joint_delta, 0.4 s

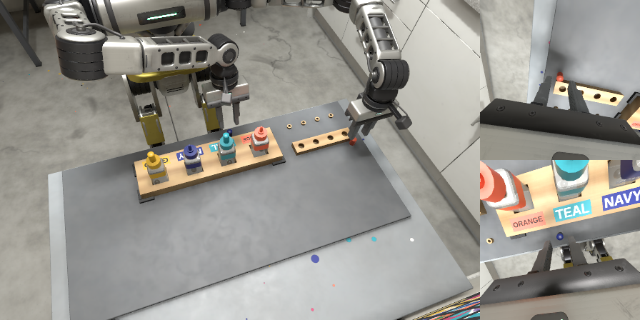R joints 110 -7 -104 101 -86 75 106, 334 105 63, 22 0 -98, 1 -100 0, 32. L joints 104 65 -107 81 -84 86 16, 474 431 64, 0 0 -100, 2 -100 0, 32. Torso joints 365. Base. Camera 869 -47 763, -50 18 -85, 31 95 2

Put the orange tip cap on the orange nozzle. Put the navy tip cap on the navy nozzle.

R493498492498492494502500 L493499499500498492498500 B500500500
